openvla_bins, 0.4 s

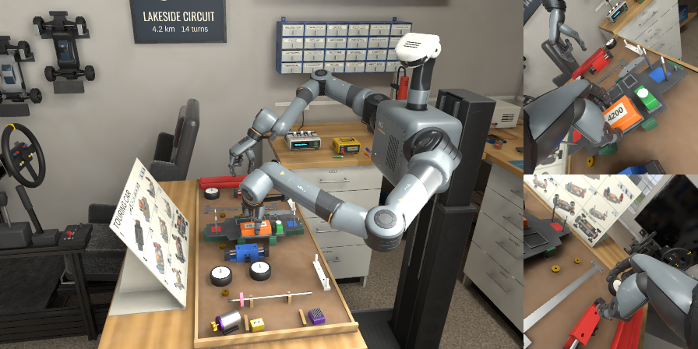R -78 -11 1484, -1 91 41, -95 12 -29, 29, tips 17 15 123, 26 77 124, 6 44 75, -13 41 67. L -20 164 1256, -2 90 43, 14 43 -89, 41, tips 17 -17 123, 26 -75 125, 6 -75 125, -14 -43 56. Base. Camera 737, 1 -91 -41

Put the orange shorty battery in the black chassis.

128 128 128 128 128 128 78 128 128 128 128 128 128 128 128 128 128 128 128 129 127 125 128 128 128 69 127 127 128 128 129 128 128 129 128 128 128 128 128 128 128
